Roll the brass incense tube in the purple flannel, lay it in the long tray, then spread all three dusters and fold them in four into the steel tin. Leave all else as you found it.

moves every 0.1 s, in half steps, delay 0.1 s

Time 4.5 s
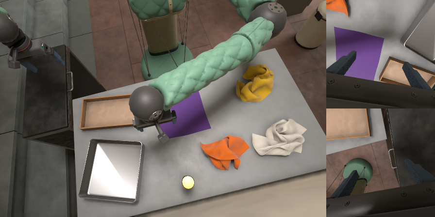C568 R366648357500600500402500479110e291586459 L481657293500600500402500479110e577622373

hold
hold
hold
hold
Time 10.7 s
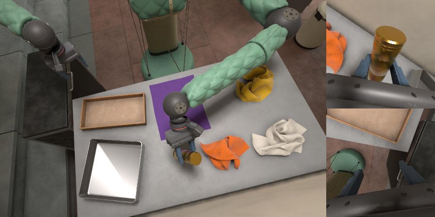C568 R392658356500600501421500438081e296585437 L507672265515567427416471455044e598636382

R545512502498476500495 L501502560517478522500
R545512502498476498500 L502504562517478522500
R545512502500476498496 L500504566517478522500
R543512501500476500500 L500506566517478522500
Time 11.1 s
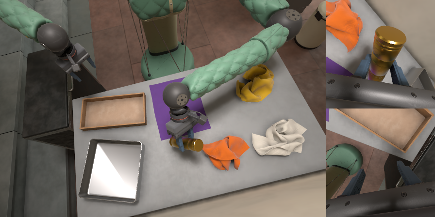C568 R402661356500600500434500425072e302577430 L507673278514578439430464438044e602640384

R541512501498476500496 L499508567517478522500
R539510501498476500500 L499510567517478522500
R539510501500476500496 L499508569517478524500
R541510501500476500500 L499510569517478524500
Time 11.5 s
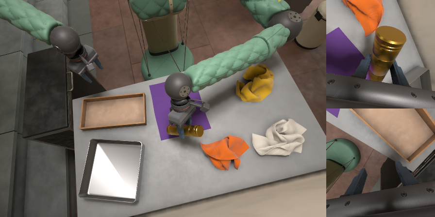C568 R410664355500600500448500414064e308571422 L506676291509587451447463424044e605644387

R539512501500476500497 L499510567517478522500e509544514
R537512500500476500500 L495512567517478522500
R537512500500476498496 L494512564517478522500
R539510501500474498500 L494512562517478522500
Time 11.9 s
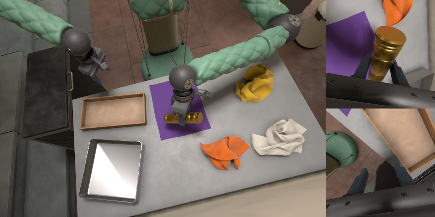C568 R418667355500600500464500407057e315566414 L505678305501593463466466412044e609652391

R537510500498474500497 L495512560517478522500
R537510500498476500500 L493514560517478524500
R536510502500476500497 L490514561517478524500
R535510500500476500500 L489516557517478522500
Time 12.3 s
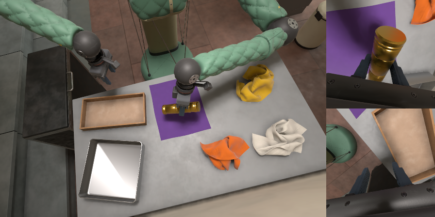C568 R426670354500600500481500402051e322563407 L504682317490596474486473405044e612660395

R533512499500476500496 L489520559519478523500
R533510499500476500500 L489524557517478522500
R533508501500476500497e532506460 L490528555517480522500
R531508501498476500500 L491532547517480522500
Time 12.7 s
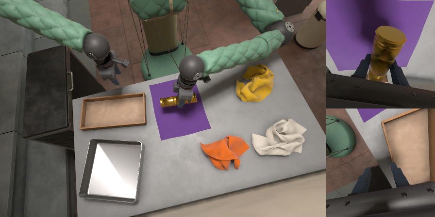C568 R433673354500600500499500400044e328561400 L501687329478596484505485401044e615670401

R529508500498476500497 L491536541517480522500
R527508500500478500500 L491538531514482520500
R524506501500480500500 L495540523509486514500
R518506502500486500500 L497540514505492507500
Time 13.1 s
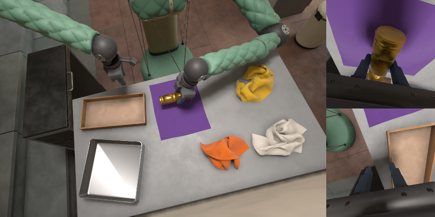C568 R439676354500600500516500401041e333562394 L499695337465593491520498402044e617680408

R512502501500490500500 L498532508
R508498502 L501518506
hold
L502496502
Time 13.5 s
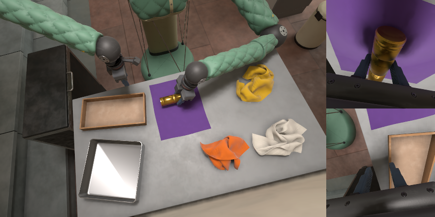C568 R441677353500600500522500402041e336561392 L499702338464593492522500403044e618685411

L502496500500500502500
hold
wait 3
R501496504
R501494504
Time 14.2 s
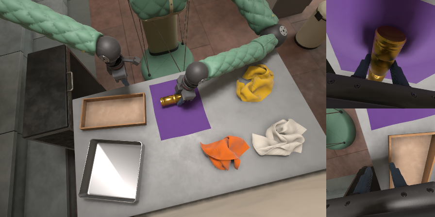C568 R441676353500600500522500402041e336561392 L499702338463593492522500403044e618686412

hold
hold
hold
L502502502
L502506502
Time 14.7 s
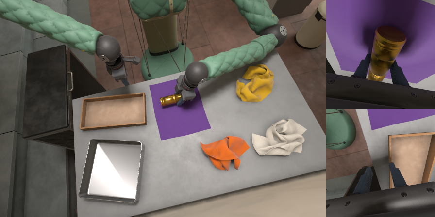C568 R441676354500600500522500402041e336561392 L499702338463593492522500403044e618686412

L502508502
L502504502
hold
L501500504500500500510
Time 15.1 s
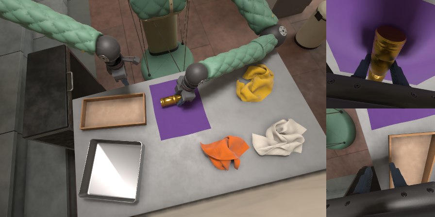C568 R441676354500600500522500402041e336561392 L499704338463593492522500402044e618686412

L502498502500500500506
L502498502
hold
L501500504500500500510
